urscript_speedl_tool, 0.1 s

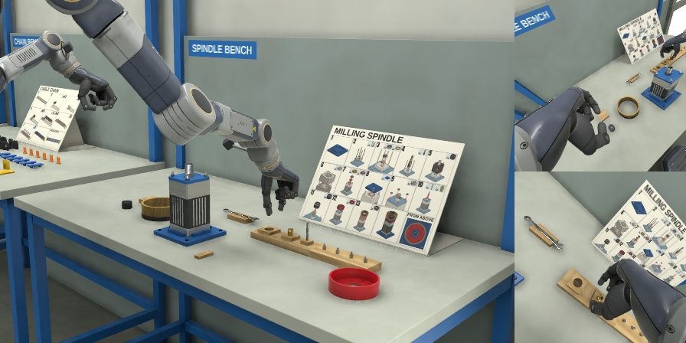R 51 436 1499, -1 100 -1, 61 1 79, 21, tips 15 22 124, 15 71 125, 6 44 74, -10 41 66, -22 39 60. L -459 230 1775, 18 94 -29, -86 1 -51, 8, tips 18 -30 106, 18 -64 108, 6 -44 74, -10 -40 66, -21 -39 59. Base. Camera 1382, 0 22 98, 100 -1 0

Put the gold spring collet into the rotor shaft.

speedl(in_tool([-0.107, 0.035, 0.052, -0.02, -0.05, 0.36]), a=5) # right
rq_move(236) # right
set_thumb([-0.013, -0.133, 0.043]) # right
set_index([-0.023, 0.137, 0.044]) # right
set_middle([0.000, 0.000, 0.030]) # right
set_ring([-0.010, 0.000, 0.020]) # right
set_little([0.010, 0.000, 0.020]) # right
speedl(in_tool([0.000, 0.000, 0.000, 0.00, 0.00, 0.00]), a=5) # left
rq_move(232) # left
set_thumb([0.000, 0.000, 0.000]) # left
set_index([0.000, 0.000, 0.000]) # left
set_middle([0.000, 0.000, 0.000]) # left
set_ring([0.000, 0.000, 0.000]) # left
set_little([0.000, 0.000, 0.000]) # left
set_base([0.000, 0.000, 0.00])
